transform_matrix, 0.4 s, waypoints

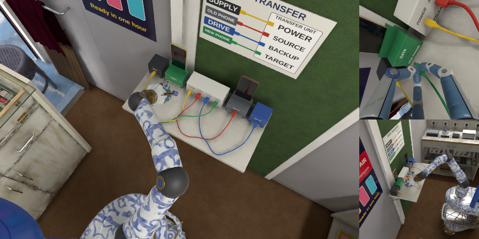R 641 181 49, 71 -2 -70, -70 1 -71, 4, tips 0 -6 143, 11 2 145, -13 2 146. Base. Camera 127 -157 1089, 37 19 -91, 48 -88 1
matrix: -0.020 -0.700 0.714 0.641 -1.000 0.007 -0.021 0.181 0.010 -0.714 -0.700 0.049; gripper: 0.004; thumb: 0.000 -0.006 0.143; index: 0.011 0.002 0.145; middle: -0.013 0.002 0.146
base: 0.000 0.000 0.000

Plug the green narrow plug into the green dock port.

matrix: 0.000 -0.692 0.722 0.661 -1.000 -0.002 -0.003 0.181 0.004 -0.722 -0.692 0.042; gripper: 0.000; thumb: 0.000 -0.003 0.141; index: -0.003 -0.001 0.138; middle: 0.002 -0.001 0.139
